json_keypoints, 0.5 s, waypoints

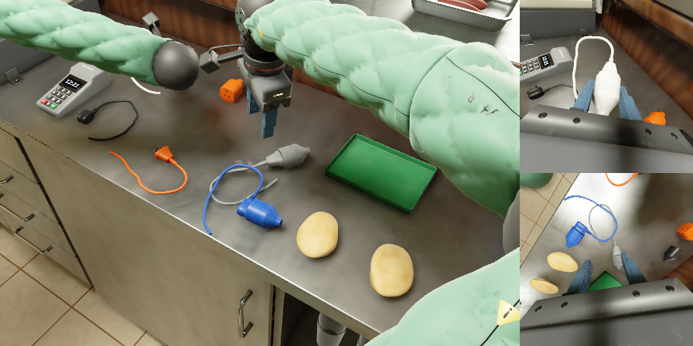R 843 -4 185, 7 10 -99, 55 82 12, 52. L 936 319 138, 51 72 -47, 80 -60 -5, 41. Camera 321 -343 698, 58 38 -72, 55 -84 0
{"right": {"points": [833.8, -16.3, 304.3, 822.8, -33.9, 180.8, 862.5, 25.2, 189.6]}, "left": {"points": [874.7, 232.7, 194.0, 960.3, 301.1, 136.3, 911.1, 337.6, 139.1]}}

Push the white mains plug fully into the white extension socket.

{"right": {"points": [830.8, -59.8, 290.3, 813.8, -74.0, 167.0, 862.3, -21.8, 175.2]}, "left": {"points": [958.7, 272.4, 168.6, 1011.6, 365.4, 108.3, 962.1, 379.9, 109.4]}}
